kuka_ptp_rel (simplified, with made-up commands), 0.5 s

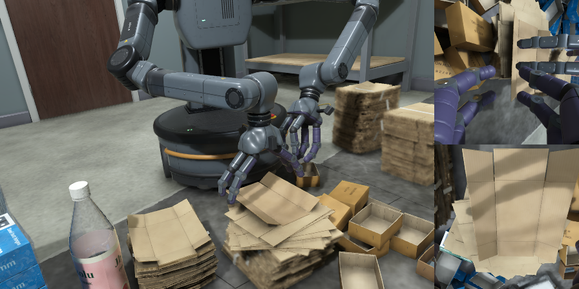R joints 46 22 -59 70 -132 84 112, 633 -47 212, 3 0 -100, -28 96 -1, 151, tips 22 -114 156, 22 116 159, -22 115 159, -22 -115 159. L joints 78 61 -117 110 -127 19 0, 534 100 242, 43 -47 -77, 22 -78 59, 35, tips 22 27 175, 22 -27 176, -22 -26 176, -22 27 176. Torso joints 143. Camera 1359 -318 636, -91 20 -35, 24 97 -9

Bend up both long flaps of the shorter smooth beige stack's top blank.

R: PTP_REL {A1 -0.70, A2 -3.83, A3 -1.16, A4 -4.07, A5 -1.04, A6 -1.37, A7 0.88}
L: PTP_REL {A1 6.16, A2 16.54, A3 -6.75, A4 8.22, A5 15.35, A6 -1.59, A7 -22.96}
L: GRIP(35.0)
